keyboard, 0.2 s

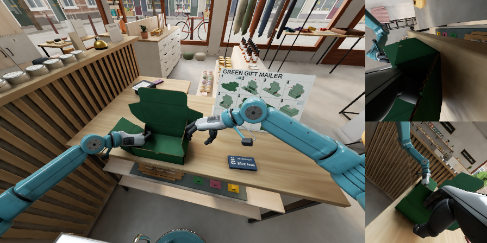R 63 394 293, -21 98 4, -95 -21 23, 52, tips 15 13 125, 21 80 126, 4 80 125. L -185 473 386, 17 51 84, -98 0 20, 0, tips 16 -41 124, 22 -54 125, 4 -52 125. Base. Head 8 45. Camera 1327, 0 71 71, 100 0 0

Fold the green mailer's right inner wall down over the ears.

R> a15 f1 w4
